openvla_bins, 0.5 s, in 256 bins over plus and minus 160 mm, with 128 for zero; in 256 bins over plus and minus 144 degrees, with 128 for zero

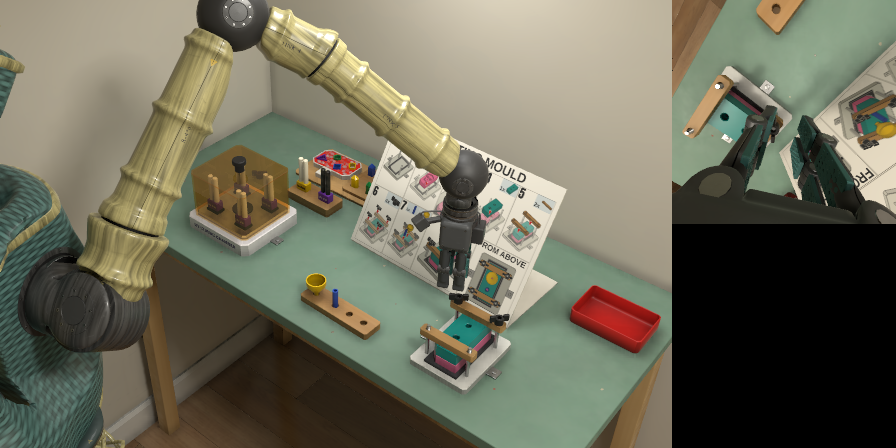R 225 96 1684, 0 79 61, 30 -58 75, 30. Base. Camera 1230, 0 -80 -60

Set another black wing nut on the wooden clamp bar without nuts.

74 76 174 128 127 127 68 128 128 128
